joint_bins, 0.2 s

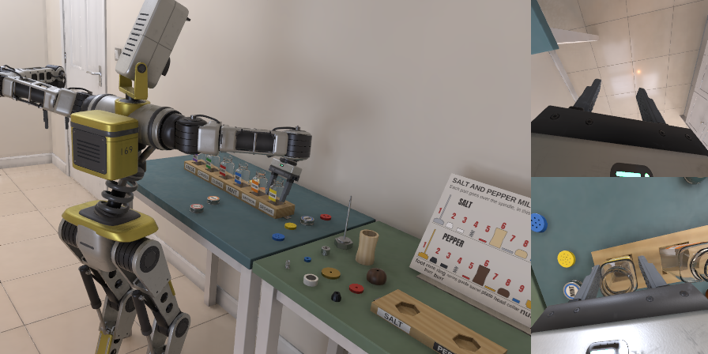R joints 90 61 -101 90 -75 93 -132, 402 -328 65, -32 11 -94, 33 94 0, 64. L joints 68 117 -68 99 -80 90 -148, 215 594 163, 0 0 -100, -74 67 0, 63. Torso joints 422. Base. Camera -984 -1035 644, 83 45 -32, 50 -86 10

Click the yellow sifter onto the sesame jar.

132 129 130 129 130 133 129 149 128 128 128 128 128 128 128 147 128 128 128 128
